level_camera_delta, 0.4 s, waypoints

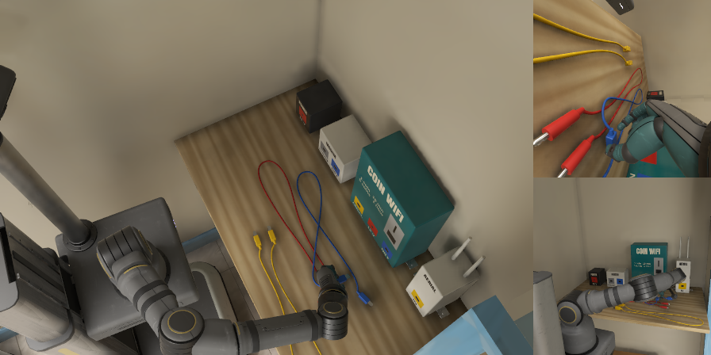R 122 1388 385, 46 85 24, -45 0 89, 16, tips 12 20 105, 13 60 106, 5 37 62. Base. Camera 2254, -3 90 43, 100 4 0

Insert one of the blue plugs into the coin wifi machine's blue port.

R501507500500500500501t499499499i500500500m500499500 B501500500
